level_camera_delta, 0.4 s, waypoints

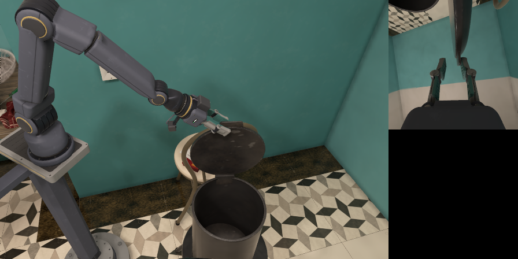R 87 575 641, 78 61 14, -7 -14 99, 33. Camera 1652, 0 68 73, 100 0 0

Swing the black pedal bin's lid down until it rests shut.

R500520430521523486500
